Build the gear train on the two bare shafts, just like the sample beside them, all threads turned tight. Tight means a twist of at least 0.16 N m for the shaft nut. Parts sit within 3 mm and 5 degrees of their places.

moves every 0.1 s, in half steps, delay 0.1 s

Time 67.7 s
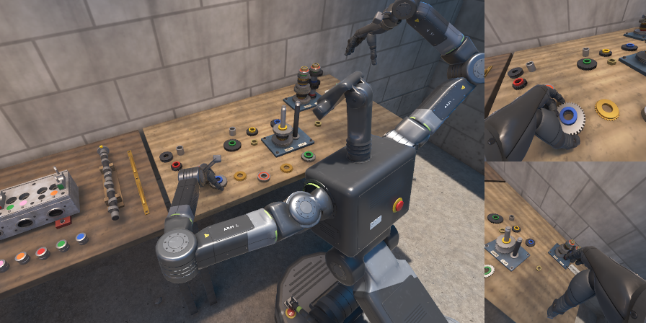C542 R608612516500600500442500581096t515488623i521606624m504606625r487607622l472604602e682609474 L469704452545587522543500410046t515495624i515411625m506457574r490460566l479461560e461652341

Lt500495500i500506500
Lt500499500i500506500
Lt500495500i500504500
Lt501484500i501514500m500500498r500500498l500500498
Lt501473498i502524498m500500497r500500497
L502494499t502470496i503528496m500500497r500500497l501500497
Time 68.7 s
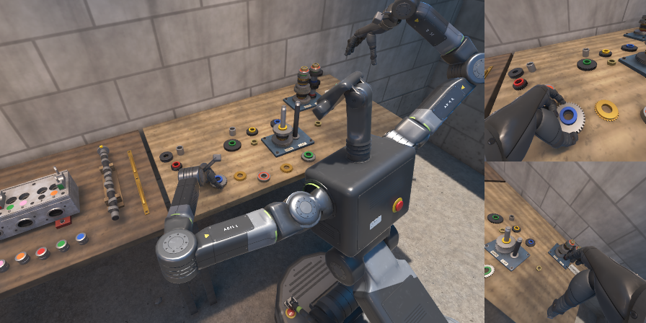C542 R608612516500600500442500581096t515488623i521606624m504606625r487607622l472604602e682609474 L470701452545587522545500411041t514491625i516415626m506457569r490460561l479460555e460651341

L542404546500472500500m500500497r500499497l500500498
L555408561500464500500
L563416571500462500500m500500497r500499498l500499498
L567422573500464500500
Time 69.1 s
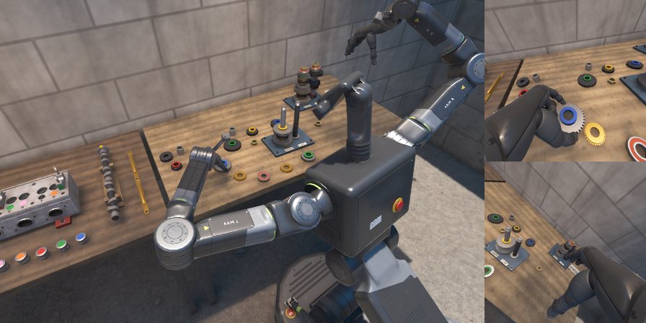C542 R608612516500600500442500581096t515488623i521606624m504606625r487607622l472604602e682609474 L478684462540587530560500420041t514491625i516415626m507457566r490459558l479460553e458642352

L568422571500470500500e500416604
L570422567502478499500t504471495m500499499r499499499l500499499e512414600
L572418566e522420596
L572418563502498499500e527428587
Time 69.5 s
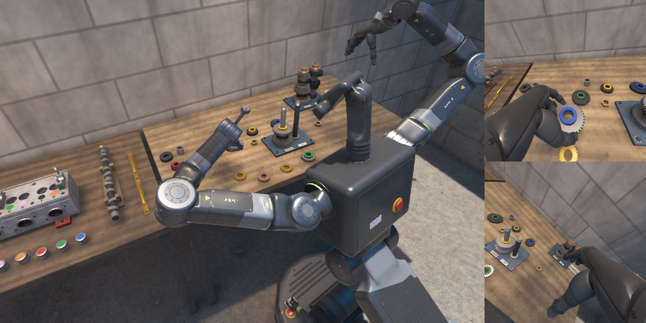C542 R608612516500600500442500581096t515488623i521606624m504606625r487607622l472604602e682609474 L489672474534587536573500432041t514491625i516415626m507456563r490459557l479459552e459630367

L575418561500508500500m500499499r500498499e532438583
L577422560500514500500e535444577
L580430560500518500500e536454575
L585440564502522499500e537462577
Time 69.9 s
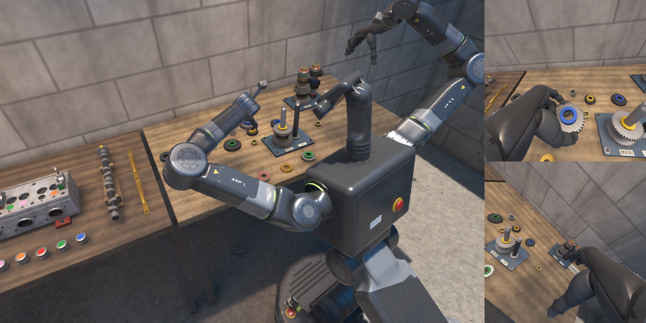C542 R608612516500600500442500581096t515488623i521606624m504606625r487607622l472604602e682609474 L506655488536587534570499429041t515491624i516415626m506455562r490457556l478458551e467615386

L591452565502526499500e538474581
L595470567503528500500e538484584
L597486567503530500500e538494589
L591502562502530499500e535504584
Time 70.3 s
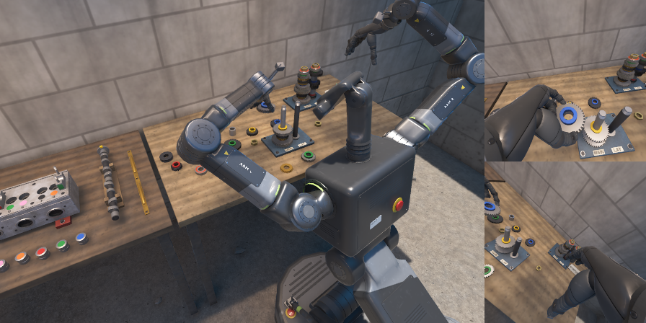C542 R608612516500600500442500581096t515488623i521606624m504606625r487607622l472604602e682609474 L524648500541587528557500418041t515491624i516415626m506455562r490457556l478458551e474611403

L575512551502524499500t504472496e530510570
L549514533502516499500e520510547
L522506513
hold
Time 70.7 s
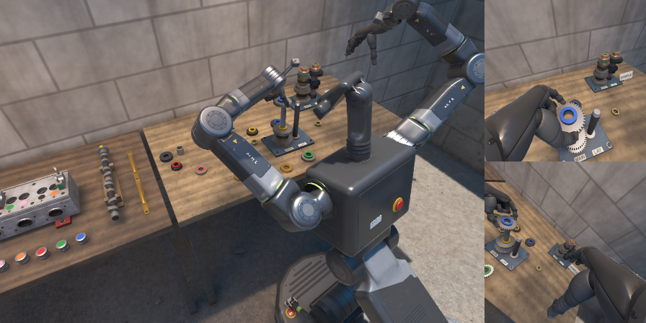C542 R608612516500600500442500581096t515488623i521606624m504606625r487607622l472604602e682609474 L538650510545587522544500410041t516491625i516415626m506455562r490457556l478458551e479612413

hold
hold
hold
hold
